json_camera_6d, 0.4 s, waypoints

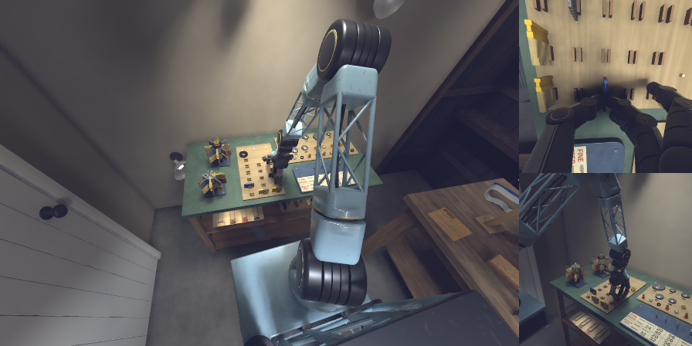R 94 -4 1085, -13 56 82, -16 -83 54, 0, tips 0 -14 176, 30 79 178, 0 9 177, -30 19 178. Camera 903, 0 -62 -79
{"arm": {"position": [0.094, -0.004, 1.085], "rotation": [-0.979, 0.056, -0.196, -0.156, -0.828, 0.538], "gripper": 0.000, "thumb": [0.000, -0.014, 0.176], "index": [0.030, 0.079, 0.178], "middle": [0.000, 0.009, 0.177], "ring": [-0.030, 0.019, 0.178]}}

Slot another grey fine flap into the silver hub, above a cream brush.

{"arm": {"position": [0.084, -0.034, 1.044], "rotation": [-0.974, 0.076, -0.212, -0.181, -0.824, 0.536], "gripper": 0.000, "thumb": [0.000, -0.007, 0.174], "index": [0.030, 0.078, 0.178], "middle": [0.000, -0.003, 0.172], "ring": [-0.030, 0.019, 0.178]}}
